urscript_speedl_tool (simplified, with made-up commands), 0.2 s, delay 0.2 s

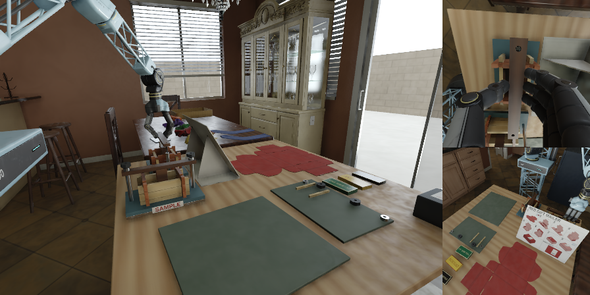R -321 250 1114, 2 100 1, 92 -2 39, 26, tips 0 -25 175, 30 23 178, 0 23 178, -30 23 178. Base. Camera 439, -1 29 96, 100 4 0

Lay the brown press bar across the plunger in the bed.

speedl(in_tool([-0.001, -0.001, 0.023, 0.00, 0.00, 0.00]), a=5)
rq_move(237)
set_thumb([0.000, 0.000, 0.000])
set_index([0.000, 0.000, 0.000])
set_middle([0.000, 0.000, 0.000])
set_ring([0.000, 0.000, 0.000])
set_base([0.000, 0.000, 0.00])
